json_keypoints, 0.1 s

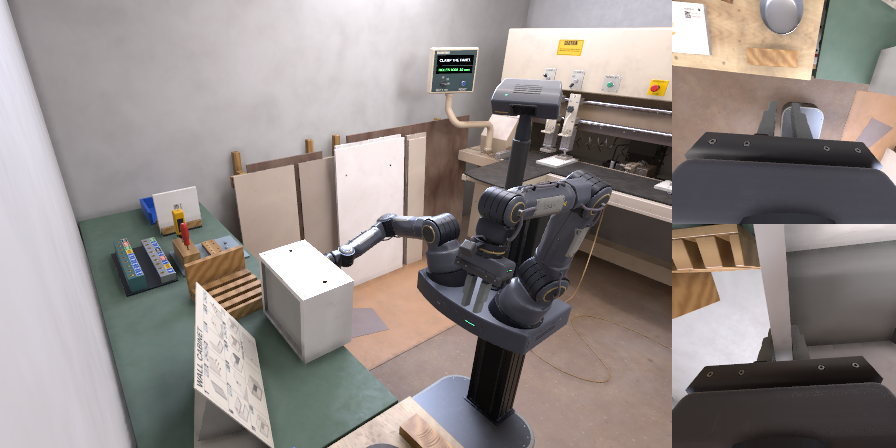R 551 -439 136, 100 -1 0, 1 100 -4, 18. L 501 266 405, 20 0 -98, 1 -100 0, 20. Base. Camera 1155 694 946, -51 -74 -43, -82 57 -1
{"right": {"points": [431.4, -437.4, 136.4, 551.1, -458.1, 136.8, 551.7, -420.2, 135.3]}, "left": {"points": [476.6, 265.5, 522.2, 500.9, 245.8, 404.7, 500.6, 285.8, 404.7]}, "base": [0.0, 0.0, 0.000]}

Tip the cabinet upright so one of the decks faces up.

{"right": {"points": [435.4, -397.1, 134.7, 555.4, -407.1, 135.0, 555.4, -387.1, 134.5]}, "left": {"points": [477.3, 267.0, 521.4, 501.6, 247.1, 403.9, 501.3, 287.1, 403.9]}}
